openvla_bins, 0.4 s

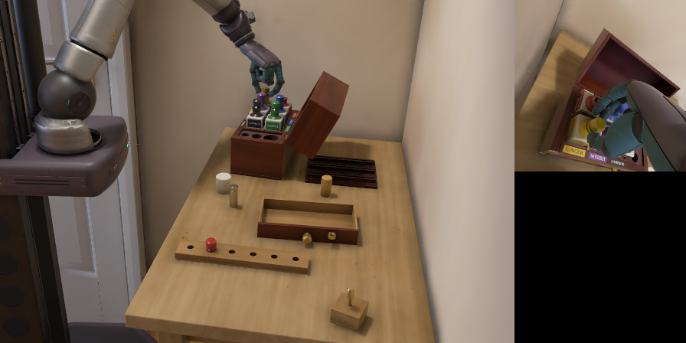R 23 -221 1544, -2 90 44, 92 19 -35, 26, tips 15 26 124, 24 67 125, 6 67 125, -10 41 65, -21 39 59. Base. Camera 667, 3 -89 -45

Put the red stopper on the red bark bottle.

135 110 96 128 118 123 121 128 121 128 128 136 128 129 136 128 128 127 128 128 128 128 128 128 128
